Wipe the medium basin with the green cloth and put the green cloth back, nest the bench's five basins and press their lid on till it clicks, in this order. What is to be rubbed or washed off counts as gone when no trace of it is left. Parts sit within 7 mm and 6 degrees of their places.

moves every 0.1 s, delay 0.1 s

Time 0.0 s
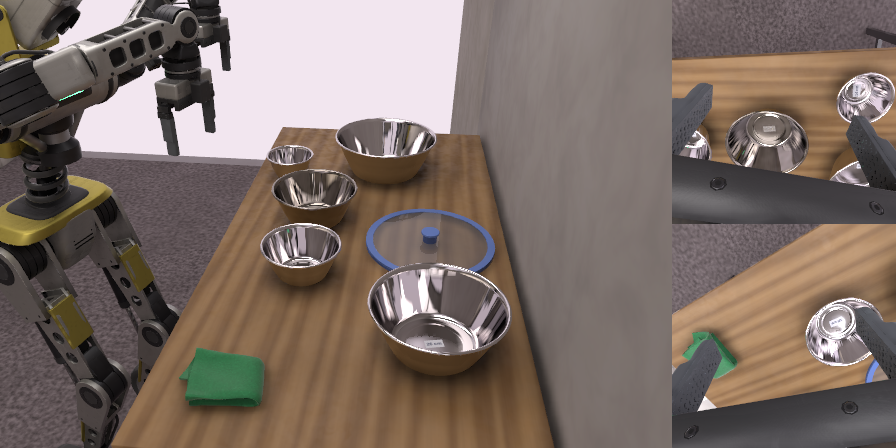C531 R432611506500600500538500592110e387568451 L426606596500600500538500592110e387563656

hold
B503500504
B512500516
B525501532
L502501500 B537502547
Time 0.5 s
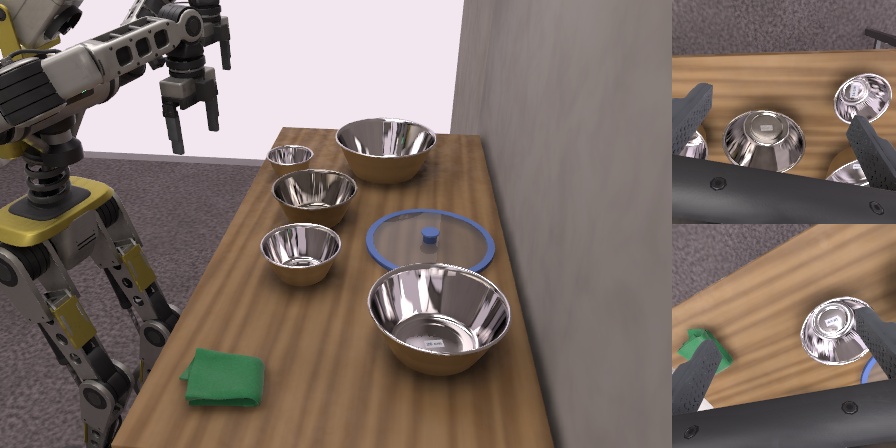C531 R438611509500600500534500594110e396568452 L427606598501600500534500594110e387563657

R503501501 L502501501 B546502559
B551503567
B554503572
B554504572
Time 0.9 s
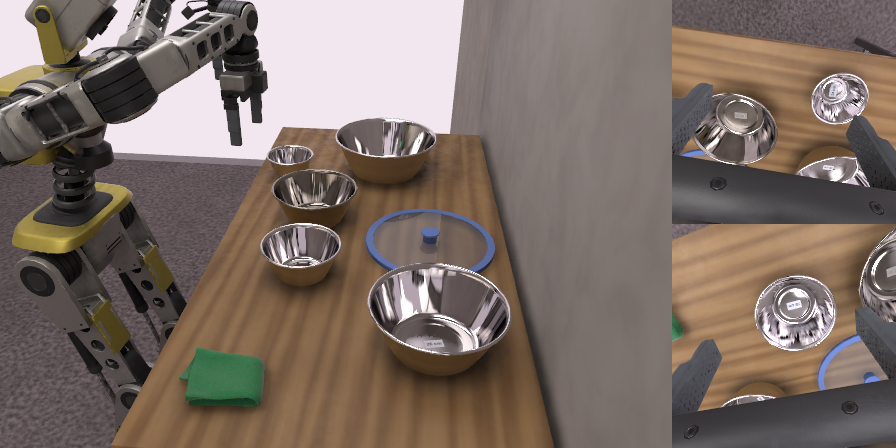C531 R464611522500600500516500599110e433568458 L436606608500600500516500599110e384563657

B552503568
B546503559
B537502548
B526501535
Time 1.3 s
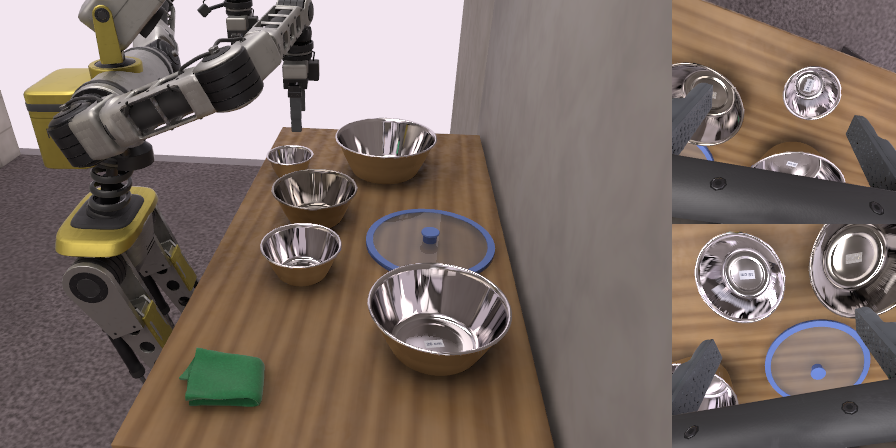C531 R485611539500600500498500600110e466568471 L443606619500600500498500600110e383563658

B514500519
L499499499
R499499498
hold
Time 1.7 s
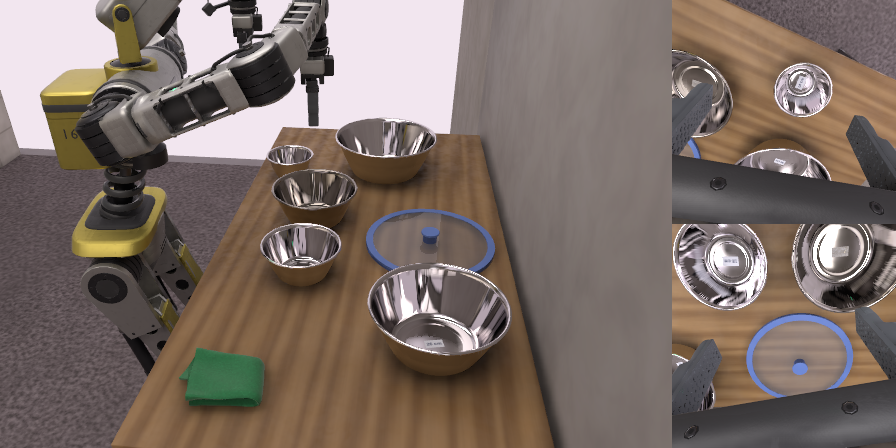C531 R488611543500600500494500600110e472568474 L443606621500600500494500600110e382563658

hold
L501501500
hold
hold
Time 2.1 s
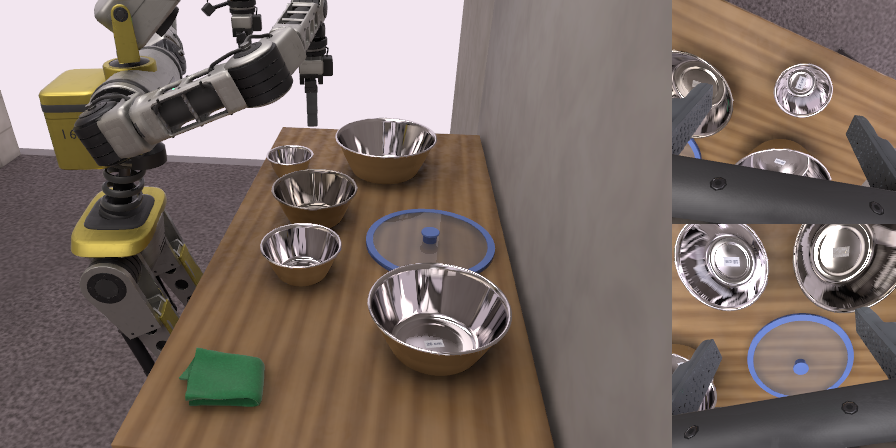C531 R488611542500600500494500600110e472568473 L443606621500600500494500600110e382563658

R496507489500500500460 L505513495497496499460
R492514477500500500460 L511527490494493498460
R489520465500500500460 L515538485491490497460
R487524458500501500490 L518544483490488496465e510518510
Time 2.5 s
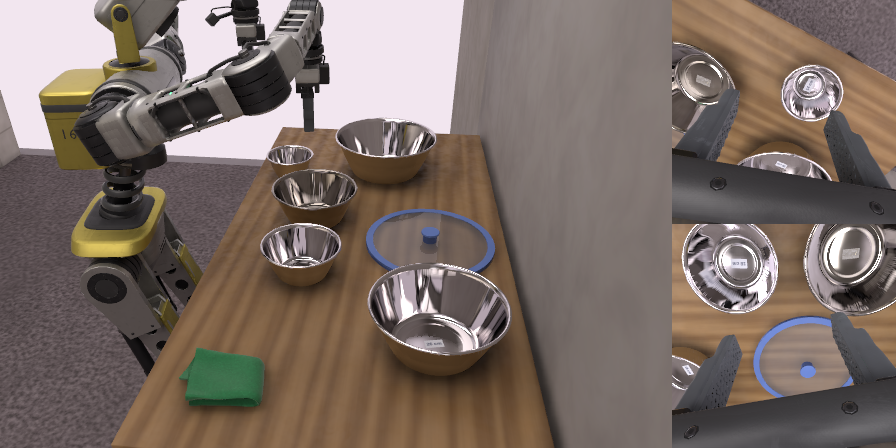C531 R486615536500600500494500600065e471569468 L446613618502600494487506599059e384565659

R486527455 L519547482489487495500e511518508
R485527454 L520547482489486495500e513519508
R485527454 L521547482488486495500e514522508
R485527455 L521548482488486496500e516527509
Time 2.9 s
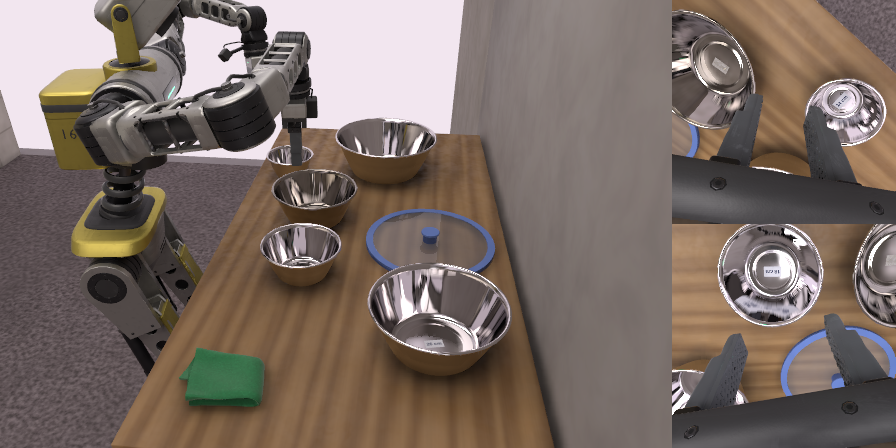C531 R479627514501600500495500600064e464578444 L456636610513597477467526591035e391576664

R485527455 L520547482489486496500
R485527454 L520547482489486495500
R485527454499501501500 L520545483489487495500
R485527454 L519541485490488496500
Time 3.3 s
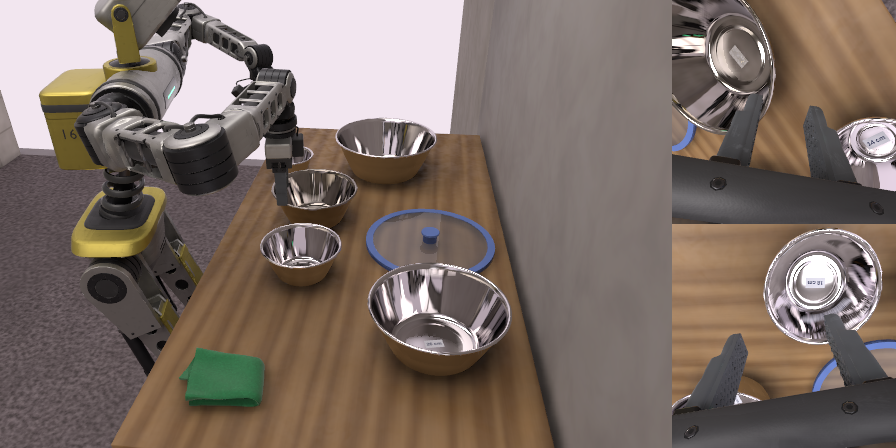C531 R474638497500600500495500600064e455584430 L463654603522592466454540579035e396588667

R485526455 L515531489493491497500
R485526454 L510521493495494497500
R485527454500501500500 L505511496
R485527454
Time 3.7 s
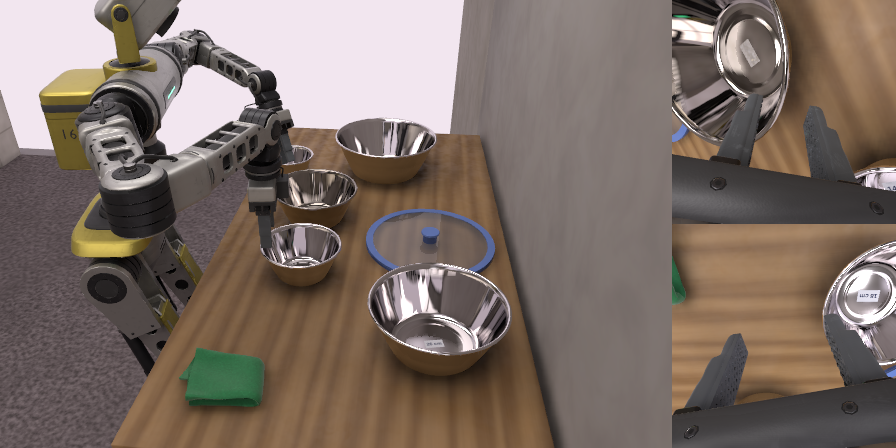C531 R468649477500600500496500600064e436592415 L469666599530587460447550569035e398606667

R485526455 L500500500500499500500
R485527454
R485527454
R485527454
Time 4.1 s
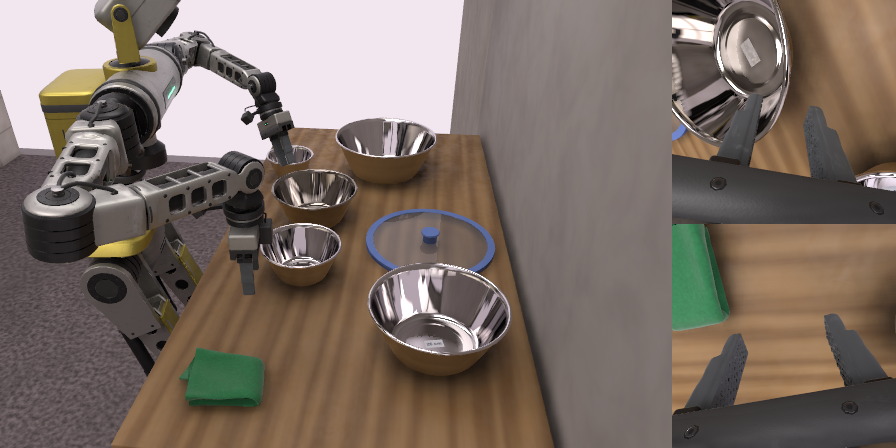C531 R461661458500600500497500600064e413597408 L469666598531586460447550568035e398607667

R485526455499501500500e456503501 Le500500500
R485526455
R487524459
R488522463500501500500
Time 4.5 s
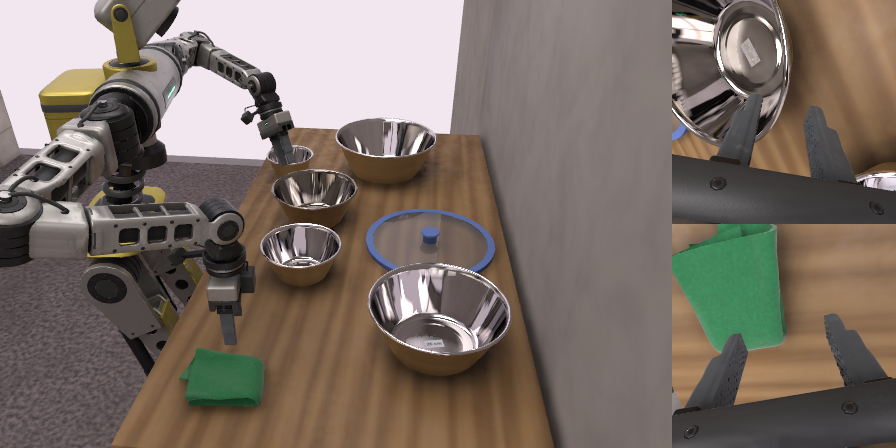C531 R455672438500600500498500600064e395598408 L469666598531586460447550568035e398607667

R491515473
R494509483
R498504493
hold
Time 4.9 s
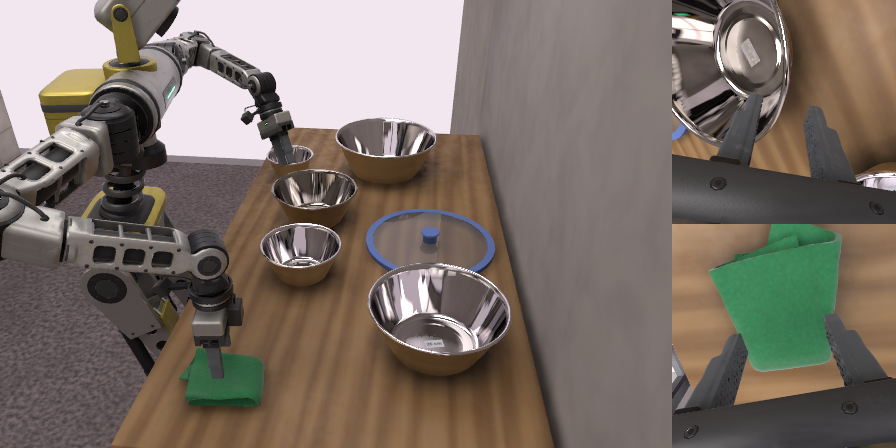C531 R452678428500600500498500600064e388597409 L469666598531586460447550568035e398607667

hold
hold
R500513500
R500526500e512502499
R500530500e514503498
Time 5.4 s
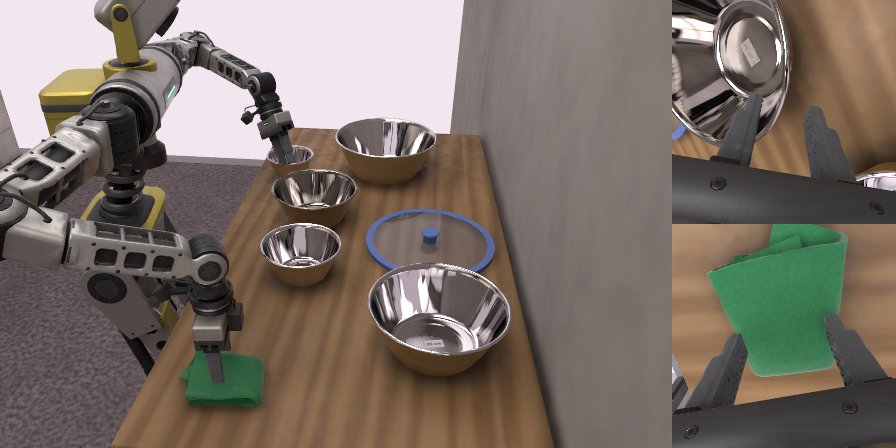C531 R452684428500600500498500600064e390597408 L469666598531586460447550568035e398607667

R500525500500500500482e513504499 L501502500
R500515500e508502499 L504511495
R500506500500500500490e503499499 L508522490
R500502499500500500490 L509525488
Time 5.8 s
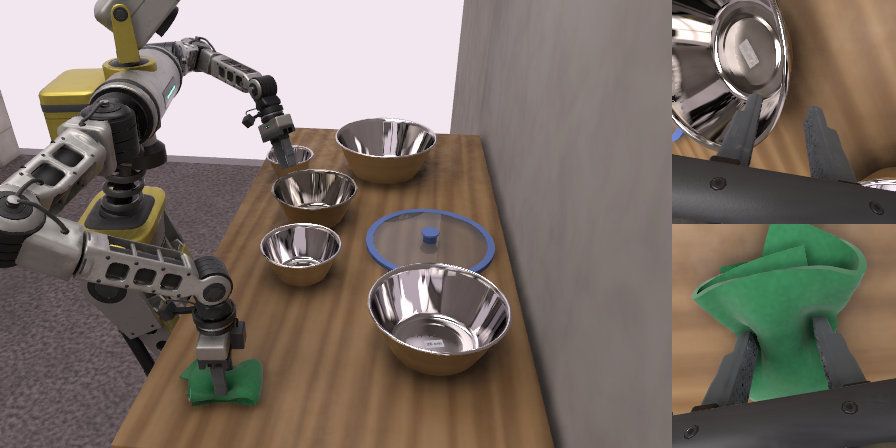C531 R452690428500600500498500600049e394598408 L471671596531586460447550568035e399616665

R500503499500500500490 L508522490
R499502499500500500490 L505513494
R499502500500500500490
hold
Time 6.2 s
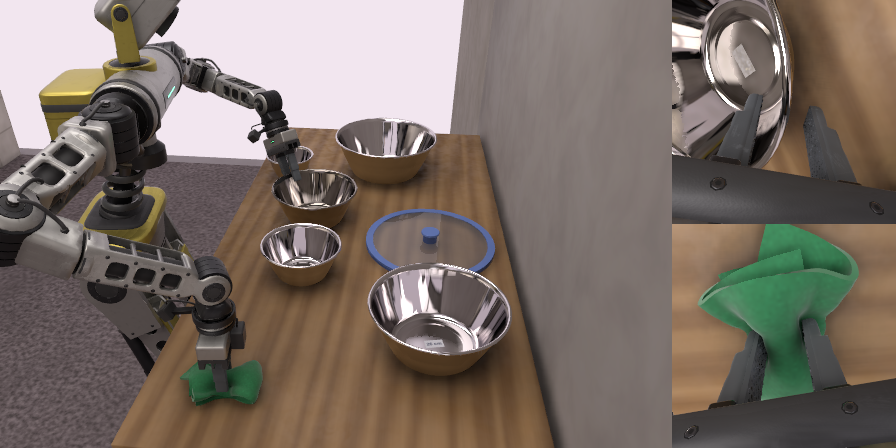C531 R452690428500600500498500600030e394598408 L473677594531586460447550568035e401625662

R499503499499500500490 L500499500501500500465
R499503499500500500490
R499502500500500500490 L500500499500500500500
R499502500500500501490
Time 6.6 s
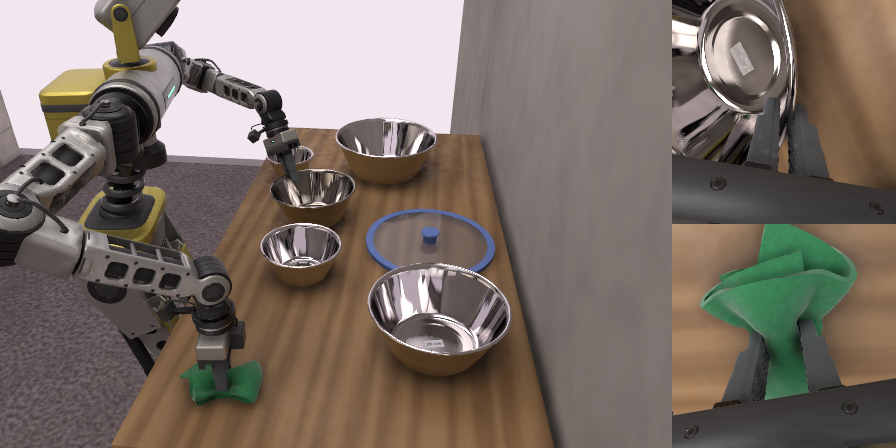C531 R452690428501600500498500600026e394598408 L473677594531587461447550568009e401625662

R499503499500500501490
R500503499500500500490
R499500499500500500490 L500498499
R499487499500500500490 L500484499499500499500
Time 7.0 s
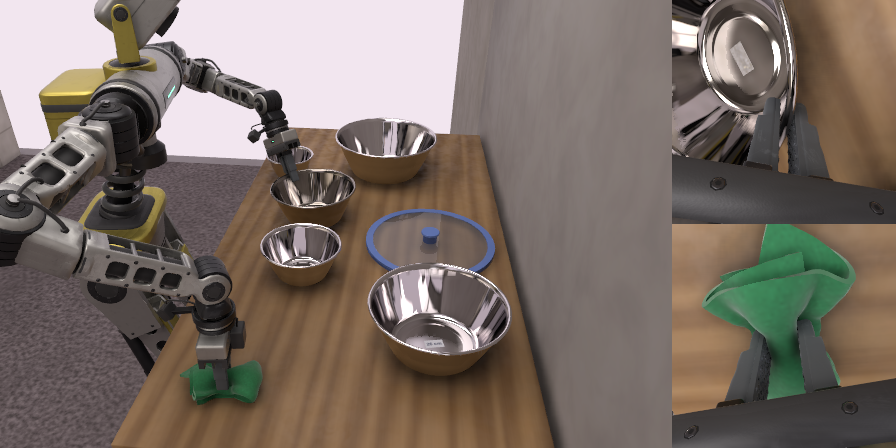C531 R452690428500600500498500600023e394598408 L473677594531587461446550568009e401625662

R500471500 L501467499497500497500
R500456500 L501452499495500496500
R500447501e479502505 L502445499494501496500
R501444504e485505504 L508447499495505496500
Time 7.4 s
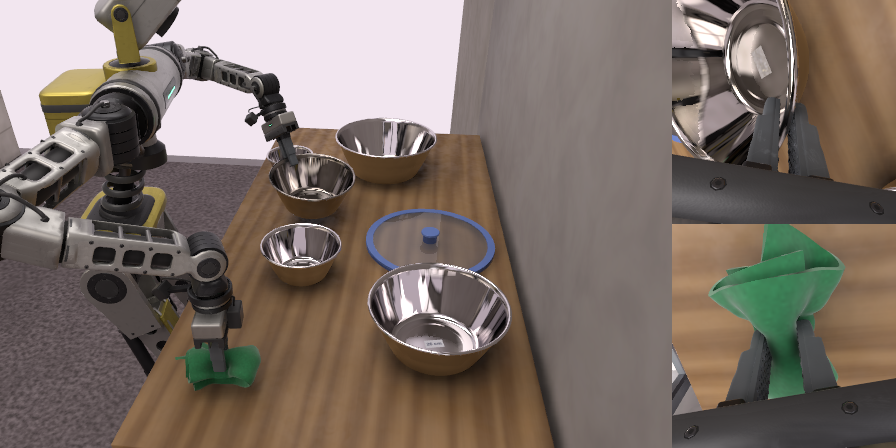C531 R452673428501600499498501600022e385597410 L473659594534583456449555566009e400613665

R503446510e494503501 L516454499495509496500
R508457524501499501500e512503497 L524471500496514498500
R513469538502499501500 L529487501498517499500
R518484548502498501500 L530497501499519499500
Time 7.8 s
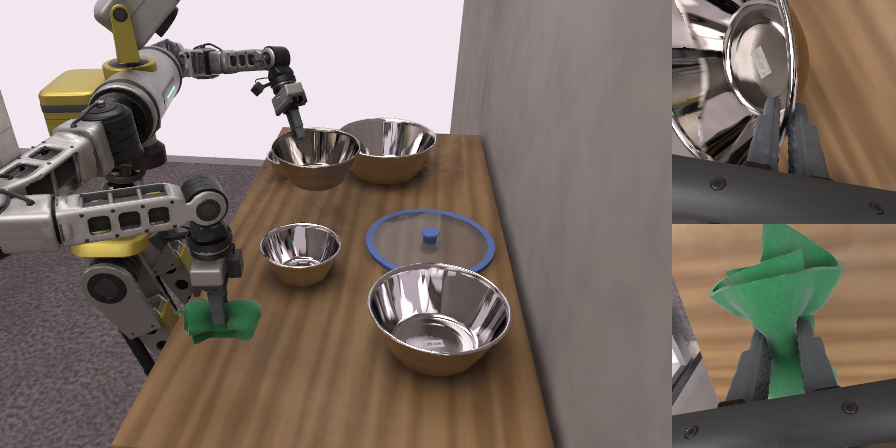C531 R455654438500600500498500600022e389598409 L482645594526581447464559572009e410621662

R519495553503498501500 L529501501499519499500
R518501555 L527507501500518499500
R518502555503499500500 L524514502501516499500
R518502555504498500500 L516524502502510500500
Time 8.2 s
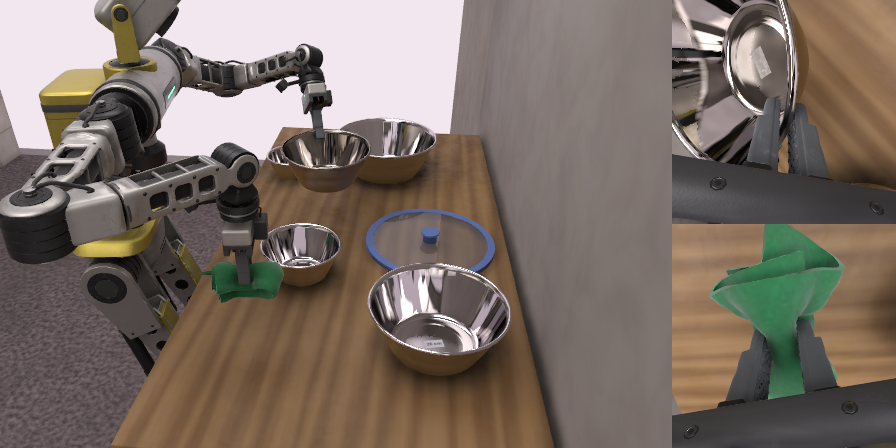C531 R462653458499600502496498600022e406597407 L492647594512581442483559579009e422627656

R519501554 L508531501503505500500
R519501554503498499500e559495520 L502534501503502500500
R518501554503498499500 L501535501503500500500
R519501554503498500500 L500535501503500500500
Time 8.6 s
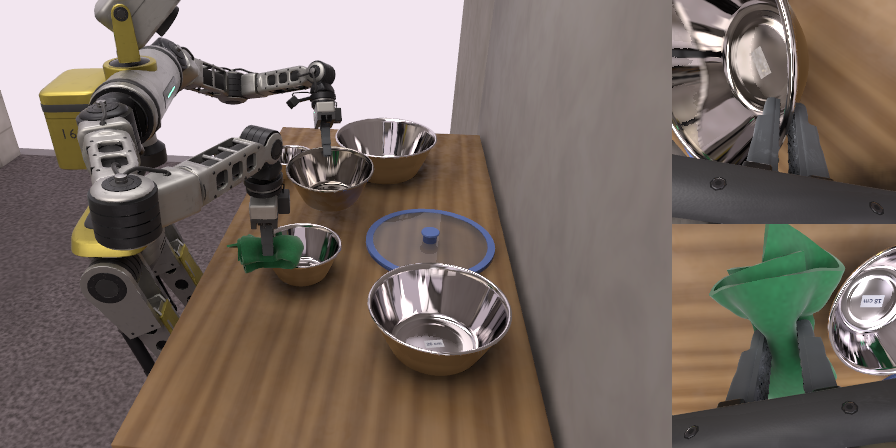C531 R471654484499600506494494600022e438595416 L495662595508584446489554583009e426632651

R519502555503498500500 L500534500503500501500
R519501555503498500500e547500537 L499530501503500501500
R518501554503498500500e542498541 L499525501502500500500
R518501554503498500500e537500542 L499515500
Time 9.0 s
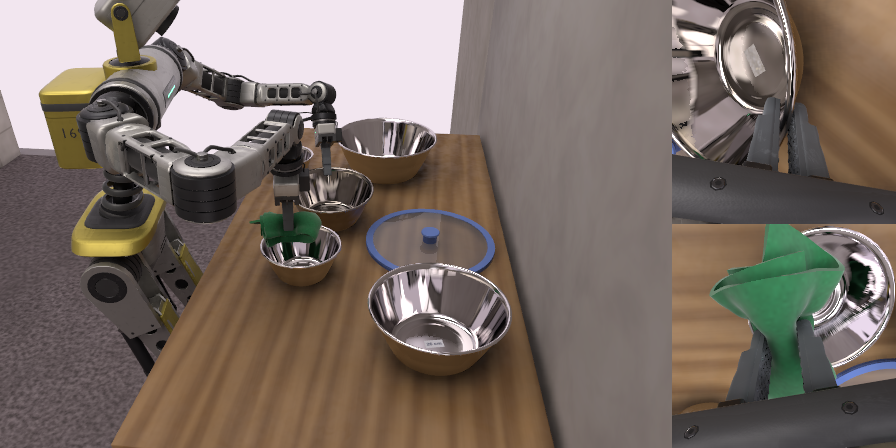C531 R478654504498600508492492599022e455595428 L495674595507586450488551585009e425634650

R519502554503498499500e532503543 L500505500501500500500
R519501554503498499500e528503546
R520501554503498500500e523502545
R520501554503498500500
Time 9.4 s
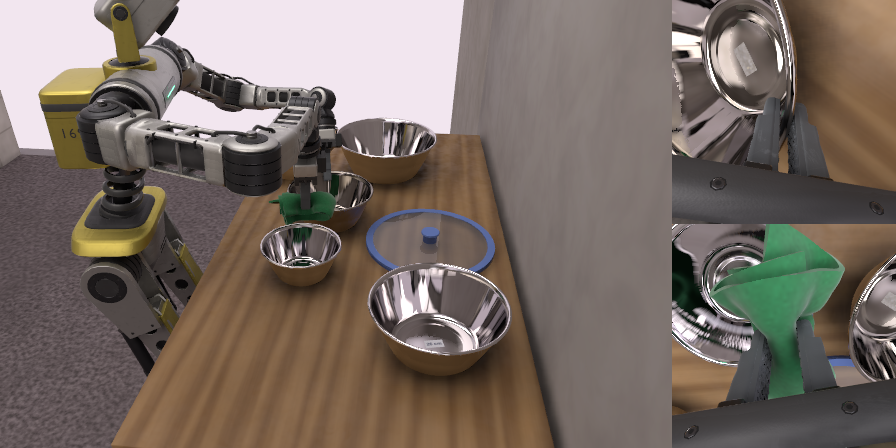C531 R486655530498599511490488599022e472595454 L495677595507587451488550586009e425636650

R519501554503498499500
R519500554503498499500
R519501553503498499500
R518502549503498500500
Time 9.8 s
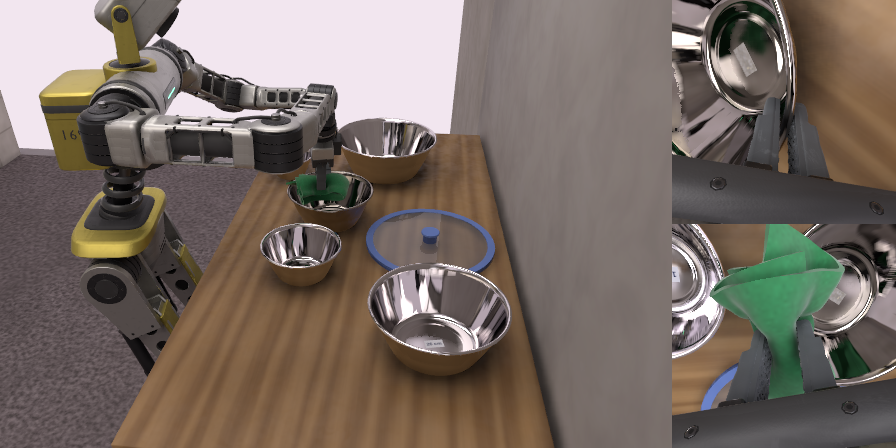C531 R493656551497599514488486598022e477597470 L495677595507587451488550586009e425636650

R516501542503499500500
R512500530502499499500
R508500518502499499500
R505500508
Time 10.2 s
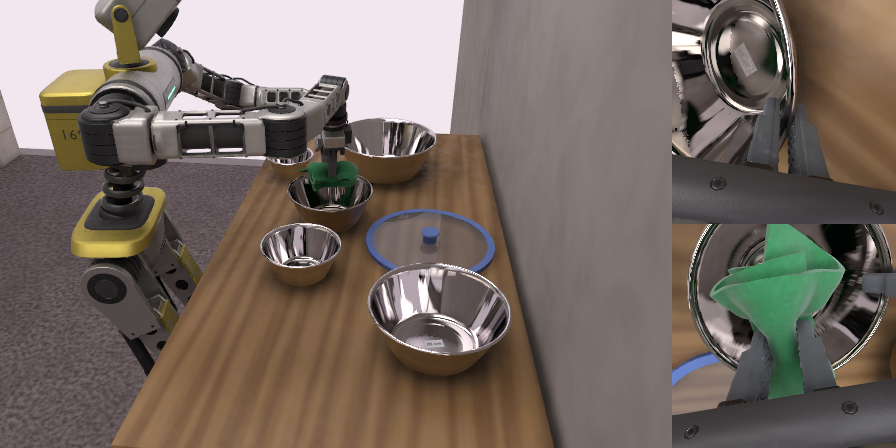C531 R498656567497599516487484598022e477598490 L495677595507587451488550586009e425636650

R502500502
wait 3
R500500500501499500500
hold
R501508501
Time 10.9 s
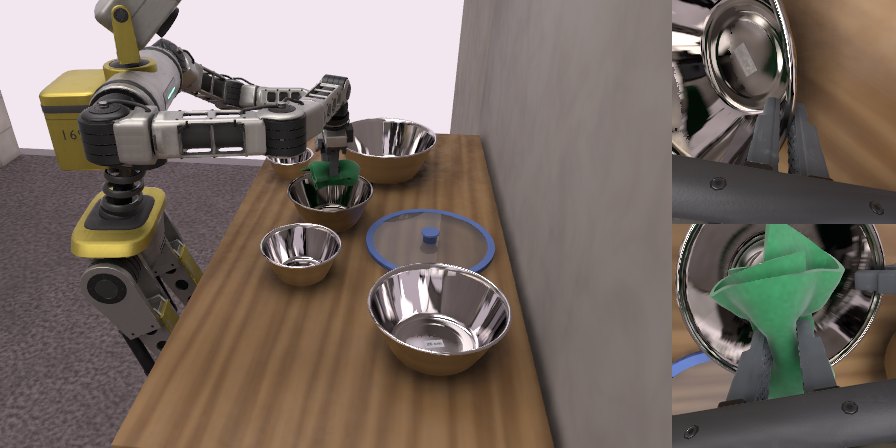C531 R499656568497598517487483598022e477599490 L495677595507587451488550586009e425636650

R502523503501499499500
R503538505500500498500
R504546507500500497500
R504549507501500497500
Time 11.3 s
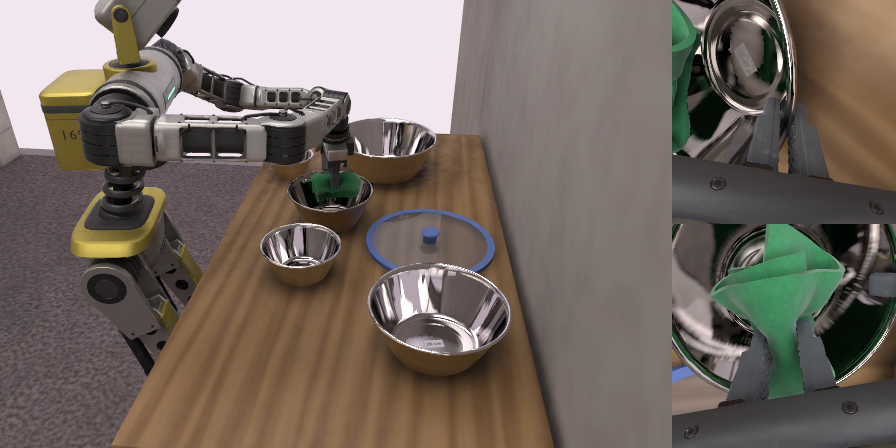C531 R500670570499599517487483598022e476606493 L495677595507587451488550586009e425636650

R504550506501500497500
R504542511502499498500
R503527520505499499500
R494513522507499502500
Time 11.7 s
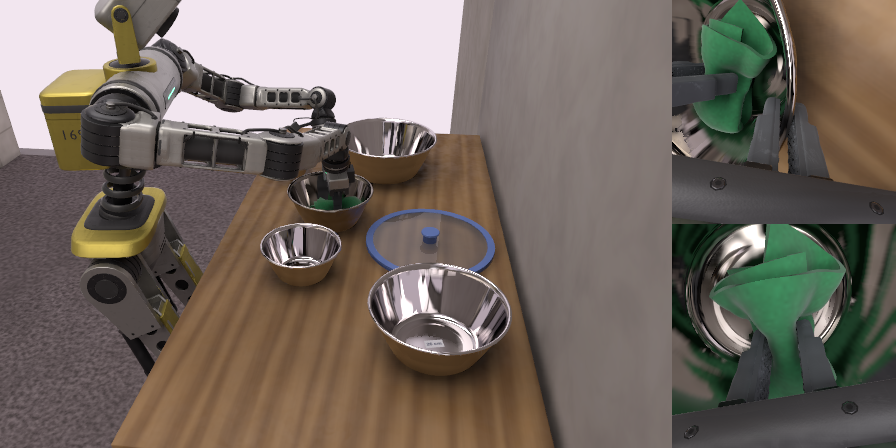C531 R501687574502598518486482597022e474614498 L495677595507587451488550586009e425636650

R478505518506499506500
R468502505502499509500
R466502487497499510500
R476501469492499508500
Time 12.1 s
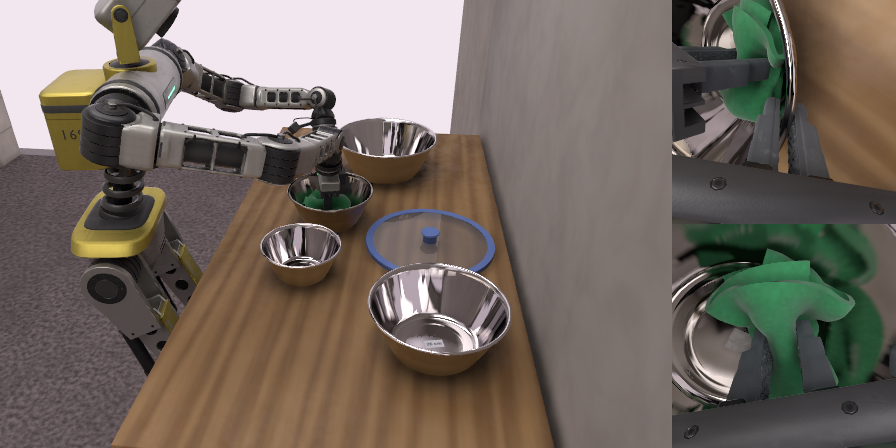C531 R492688579493597523487476596021e472618501 L495677595507587451488550586009e425636650

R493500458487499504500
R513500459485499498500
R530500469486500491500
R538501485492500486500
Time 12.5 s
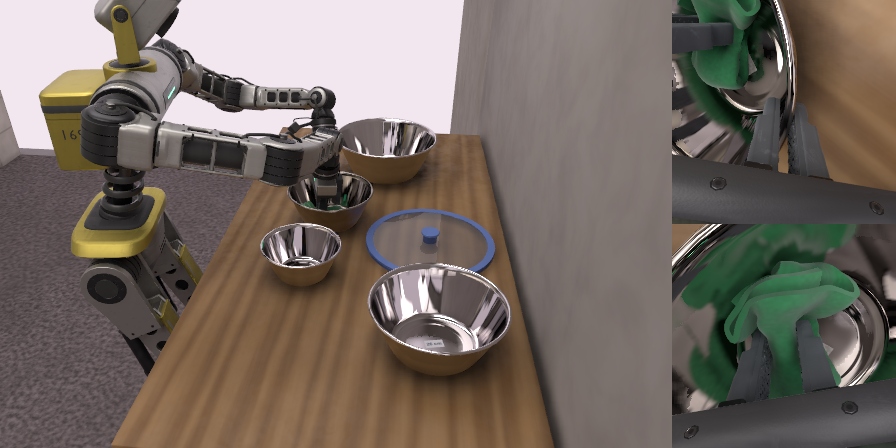C531 R492688564492599507486492599021e474615494 L495677595507587451488550586009e425636650

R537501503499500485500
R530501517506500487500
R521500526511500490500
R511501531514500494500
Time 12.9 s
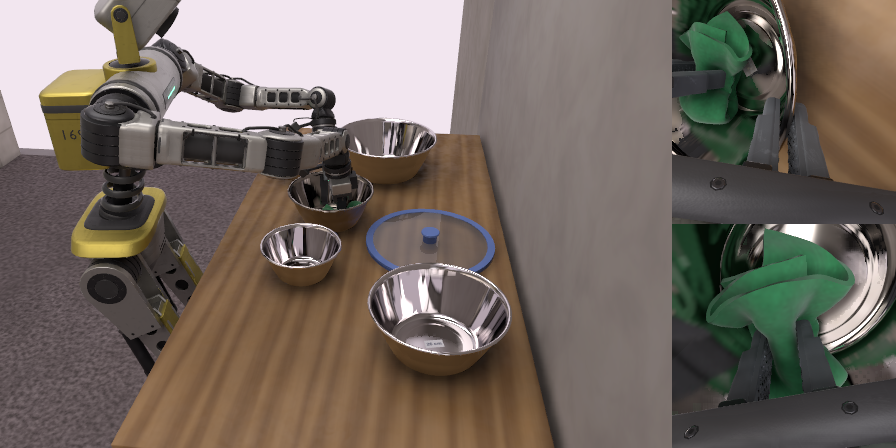C531 R506688567510599509485492599021e474613497 L495677595507587451488550586009e425636650

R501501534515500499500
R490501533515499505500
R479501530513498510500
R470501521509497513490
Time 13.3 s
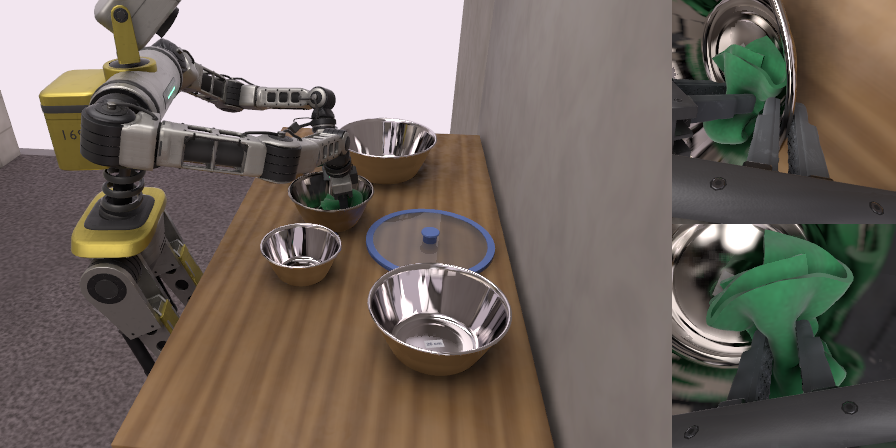C531 R505688580508596528485473595021e473617500 L495677595507587451488550586009e425636650

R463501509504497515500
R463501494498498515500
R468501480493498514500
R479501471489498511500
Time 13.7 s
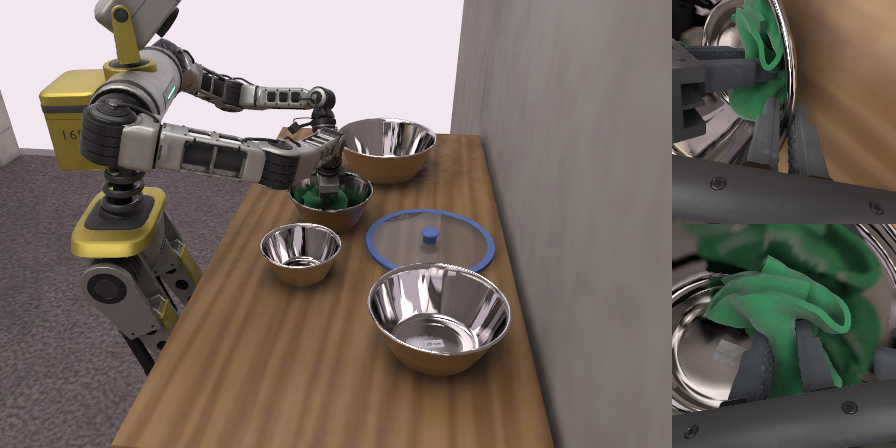C531 R490688580487595528488470595020e472620498 L495677595507587450488550586009e425636650

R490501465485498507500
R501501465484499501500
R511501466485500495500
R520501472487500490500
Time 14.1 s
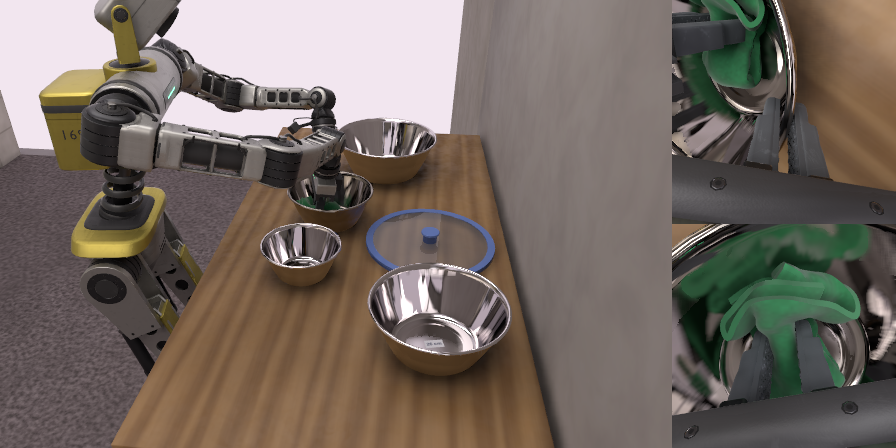C531 R489688568484598511487487598020e473617496 L495677595507587451488550586009e425636650

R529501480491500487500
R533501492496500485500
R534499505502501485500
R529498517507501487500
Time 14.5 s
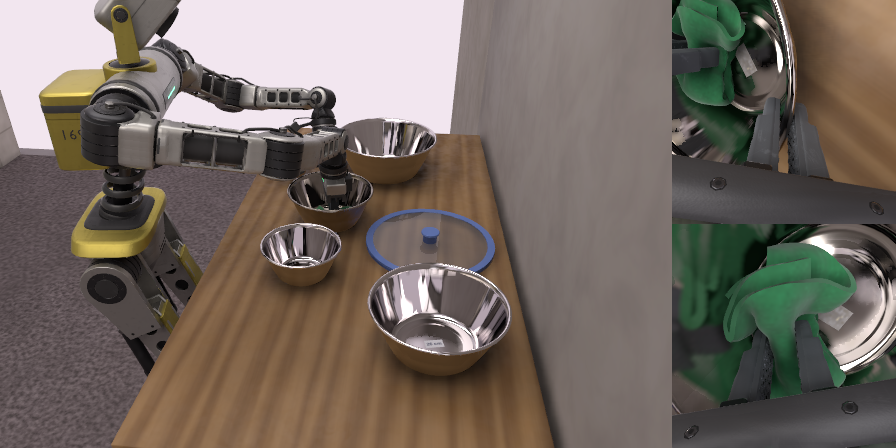C531 R502688563505600504486496599020e475613496 L495677595507587450488550586009e425636650

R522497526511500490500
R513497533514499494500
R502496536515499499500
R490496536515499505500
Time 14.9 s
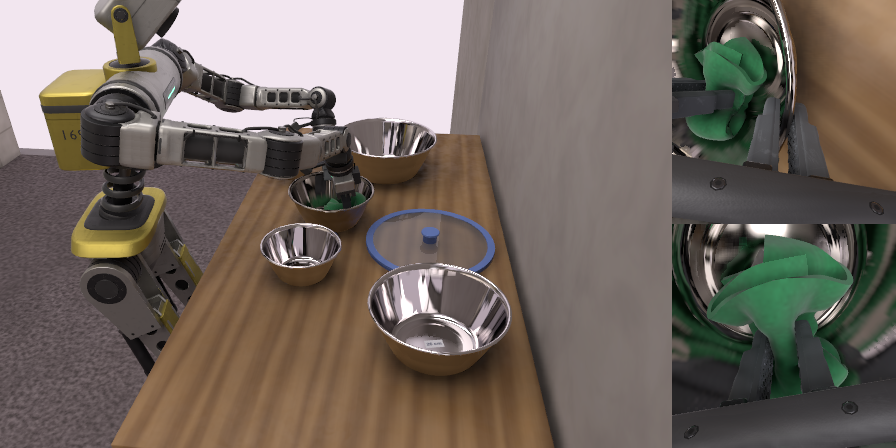C531 R508687574513597519484483597019e474614499 L495677595507587451487550586009e425636650

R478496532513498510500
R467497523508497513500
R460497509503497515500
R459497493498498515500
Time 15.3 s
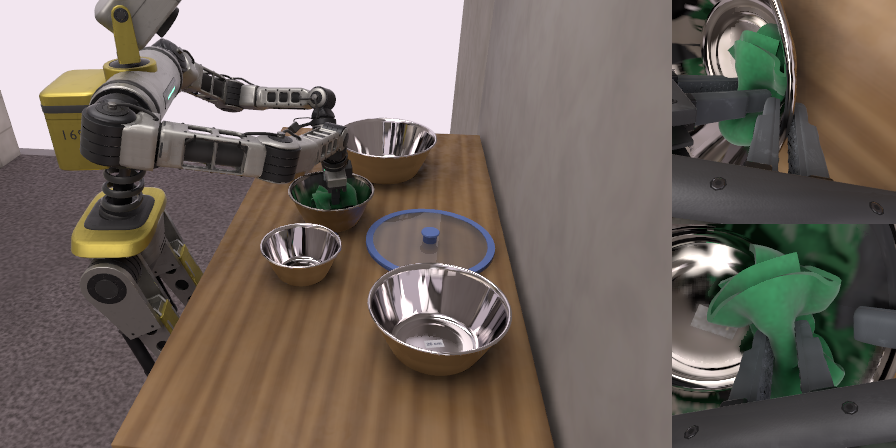C531 R498685585498595533486468593019e472617502 L495677595507587451488550586009e425636650

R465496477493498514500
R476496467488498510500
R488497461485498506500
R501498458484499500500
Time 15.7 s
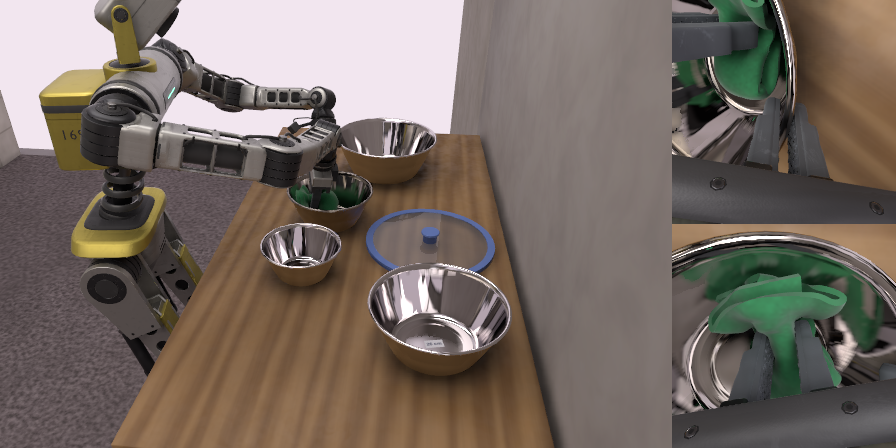C531 R485683575483596521488477596019e474617496 L495677595506587450489550586009e425636650

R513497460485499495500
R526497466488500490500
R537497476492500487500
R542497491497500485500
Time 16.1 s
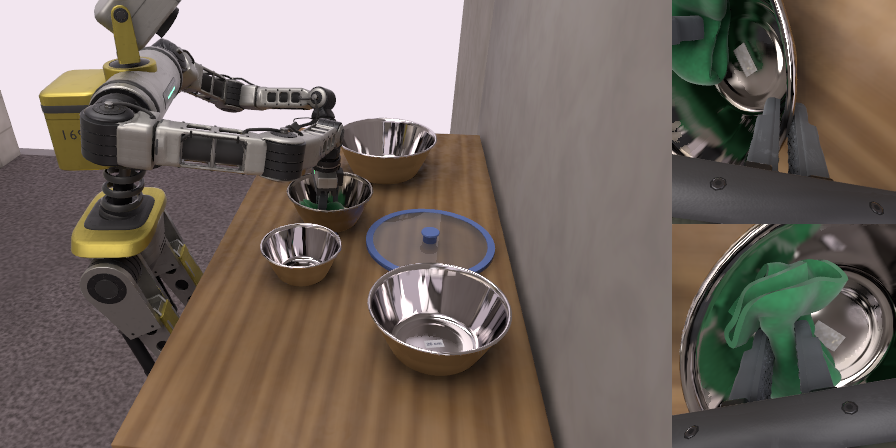C531 R493682560492600503486496599019e476611491 L495677595506587451488550586009e425636650

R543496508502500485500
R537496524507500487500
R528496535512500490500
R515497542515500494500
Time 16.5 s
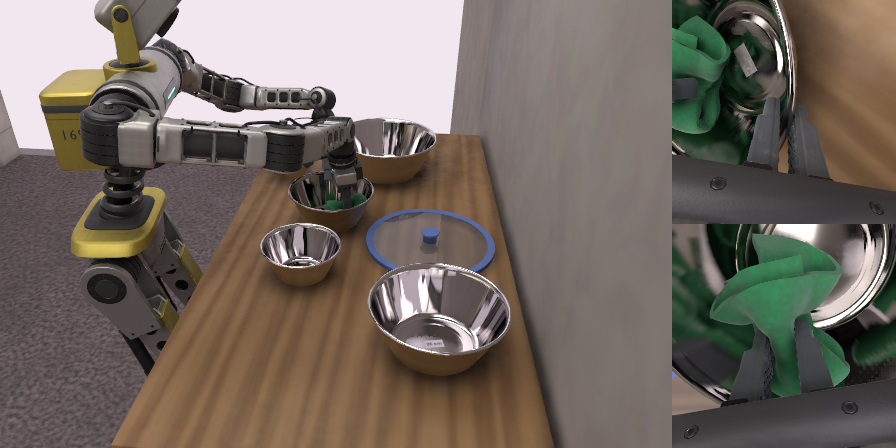C531 R510680567512599511485490598019e475610497 L496677595507587451487550586009e425636650

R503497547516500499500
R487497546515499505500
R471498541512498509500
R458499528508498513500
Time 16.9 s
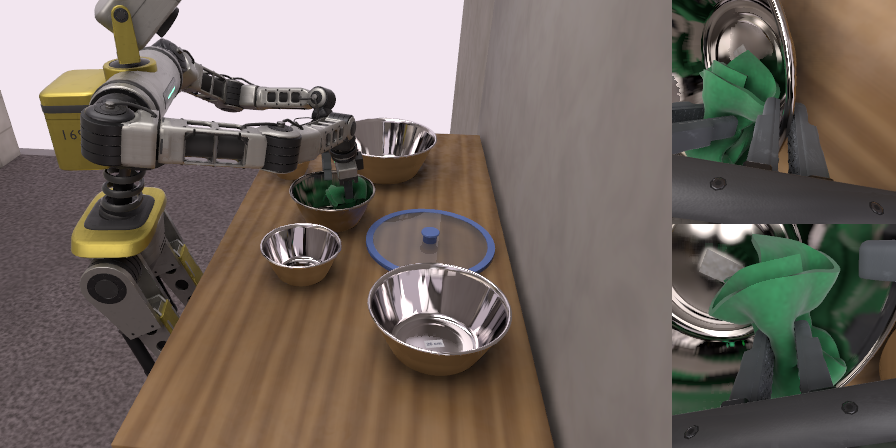C531 R507679583508596528485473595019e473613503 L496677596507587451487550586009e425636650

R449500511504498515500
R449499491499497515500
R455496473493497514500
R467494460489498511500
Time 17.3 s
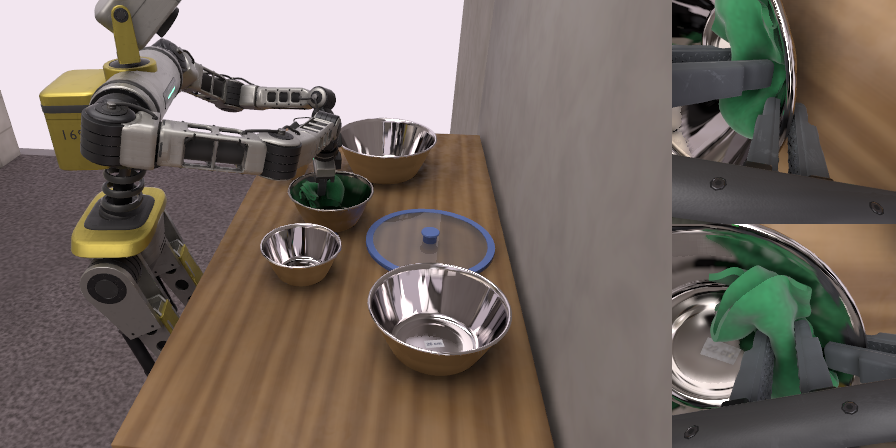C531 R486679582487595528487471595018e474615499 L495677595506587451488550586009e425636650

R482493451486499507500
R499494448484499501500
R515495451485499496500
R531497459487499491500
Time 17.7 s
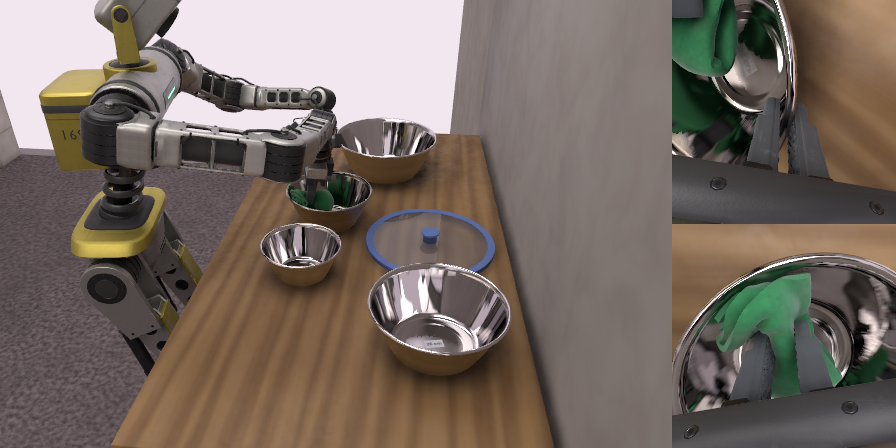C531 R485676562486599509487489599018e476609488 L495677595506587450489550586009e425636650

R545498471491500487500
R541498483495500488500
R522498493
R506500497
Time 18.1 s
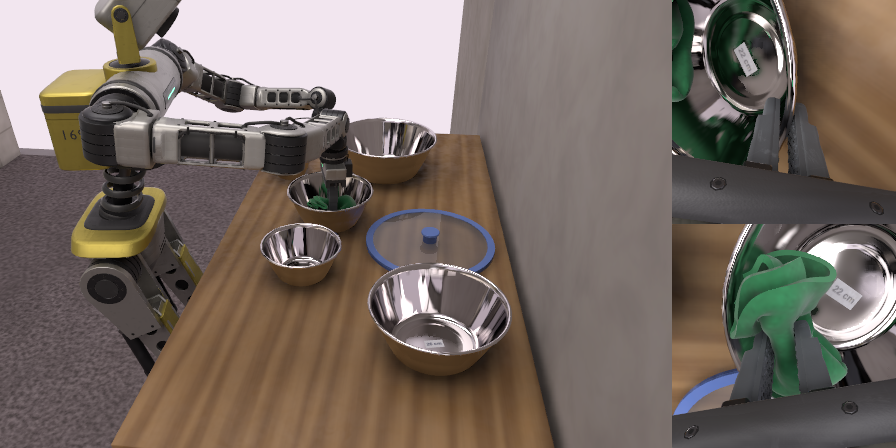C531 R499675554499600501486499599018e477606487 L495677595507587450488550586009e425636650

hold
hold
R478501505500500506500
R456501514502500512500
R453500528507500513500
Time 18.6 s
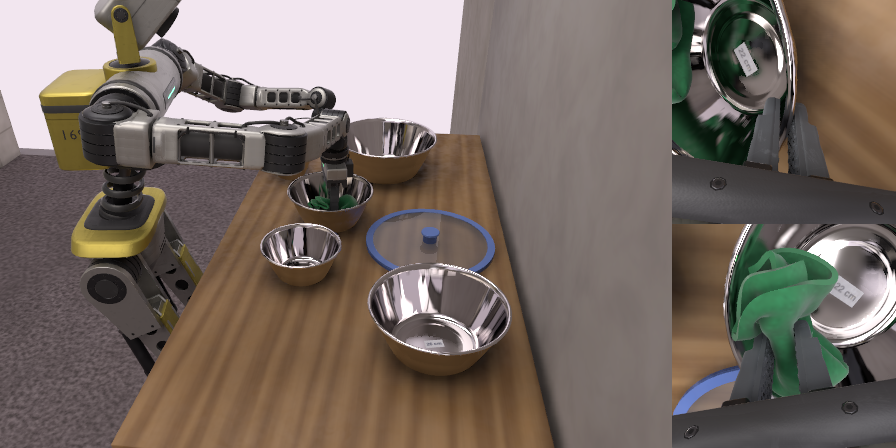C531 R497675555496600502486498599018e477606486 L495677595507587450488550586009e425636650

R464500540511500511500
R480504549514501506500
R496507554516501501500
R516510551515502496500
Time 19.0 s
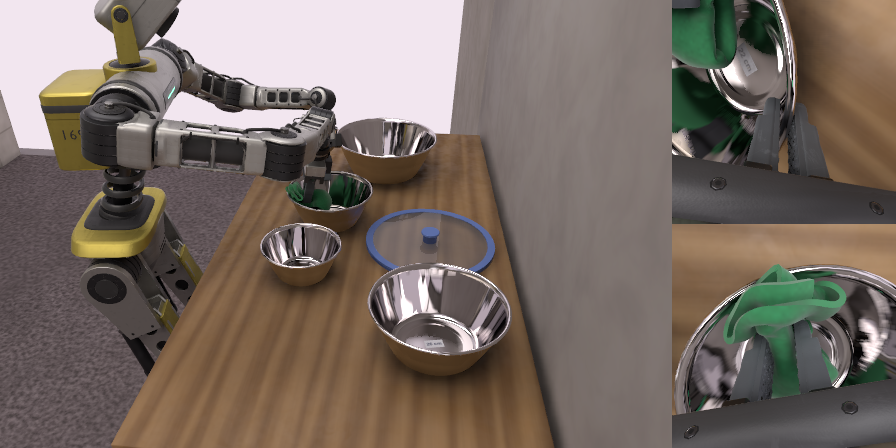C531 R481676573482597517488480597018e475613495 L495677595507587451489550586009e425636650

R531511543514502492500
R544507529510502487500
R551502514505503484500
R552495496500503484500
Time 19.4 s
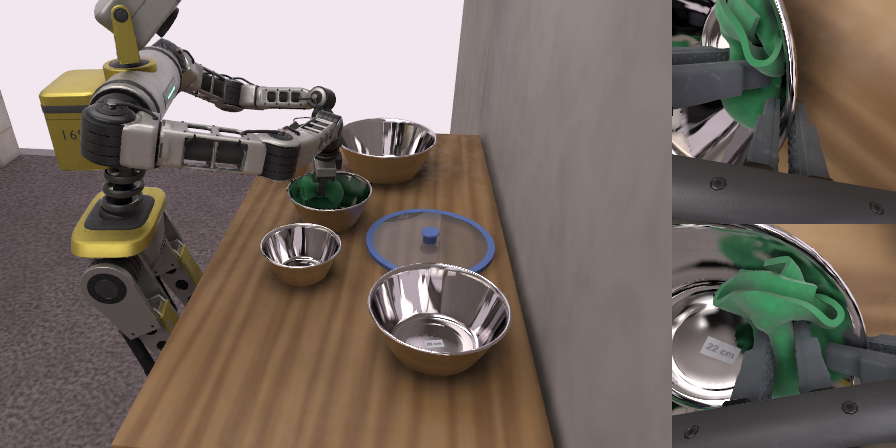C531 R495679588495595532487468594018e472615505 L495677596507587451489550586009e425636650

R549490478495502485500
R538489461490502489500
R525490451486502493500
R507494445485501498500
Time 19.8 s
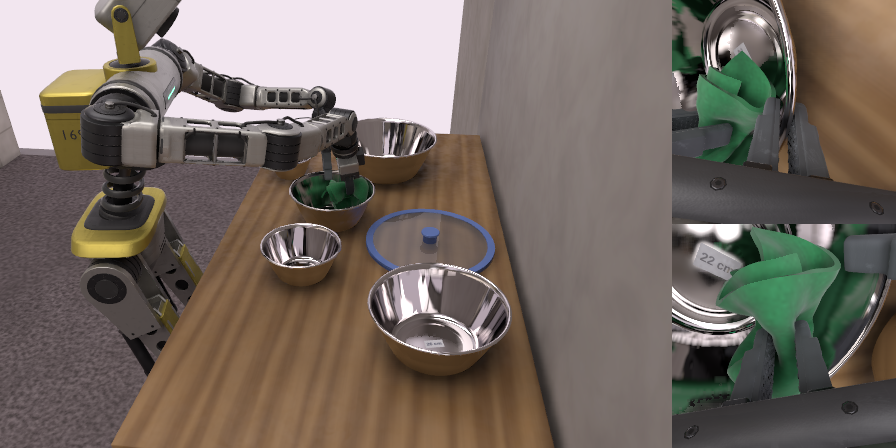C531 R512676577512597523485479597018e475609500 L496677596508587451487550586009e425636650

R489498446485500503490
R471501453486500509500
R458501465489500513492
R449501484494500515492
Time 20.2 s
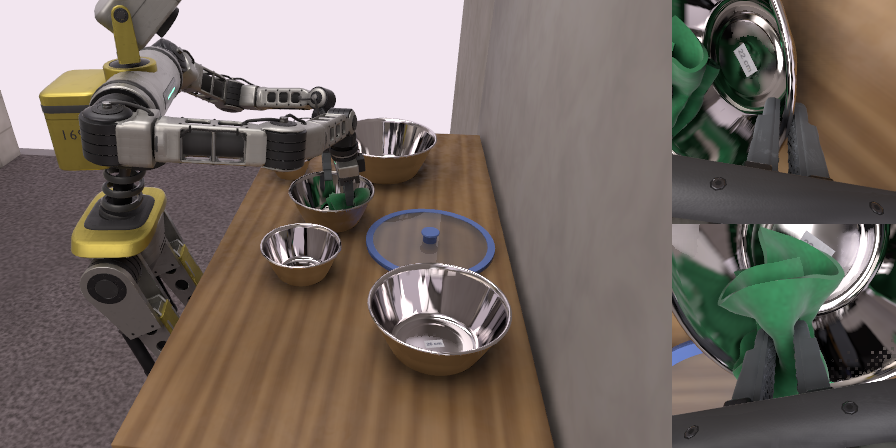C531 R507675560507599507485494599016e477606490 L496677595507587450488550586009e425636650

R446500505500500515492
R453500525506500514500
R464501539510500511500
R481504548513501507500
